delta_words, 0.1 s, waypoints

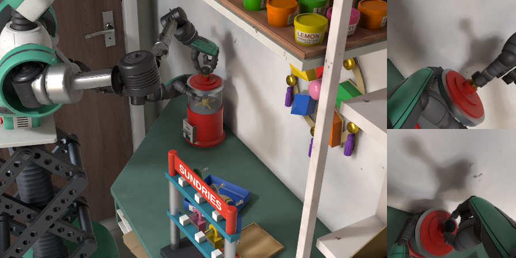R 37 879 1604, 0 100 2, 97 0 22, 11, tips 15 29 124, 16 66 125, 7 44 66, -9 40 59, -21 40 53. L 31 956 1607, 96 16 -25, -25 0 -97, 96, tips 14 14 122, 21 -111 120, 4 -110 125, -13 -109 121, -29 -104 103. Base. Camera 1147, 0 57 82, 100 0 0

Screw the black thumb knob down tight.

R right 0 cw 42 close 11t503517495i502480494m500500496r499501498l500501498 L right 0 tipaway 0 close 1t499476504i500506502m501516502r501511503l500502501 B500500500
